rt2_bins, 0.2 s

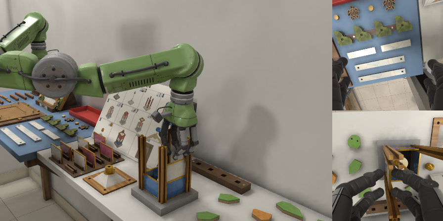R 591 -341 171, 0 11 -99, -21 97 11, 11, tips 18 -14 146, 18 14 147, -18 14 147, -18 -14 147. L 359 401 224, 0 0 -100, 0 -100 0, 126, tips 18 74 147, 18 -74 147, -18 -74 147, -18 74 147. Base. Camera 158 -1080 561, 45 84 -30, 88 -47 1

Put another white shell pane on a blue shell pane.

0 129 122 149 127 128 122 232 128 128 128 128 128 128 128 128 128 128 128 128 128 128 128 128 128 128 0 128 128 128 128 128 128 128 128 128 128 128 128 128 128 128
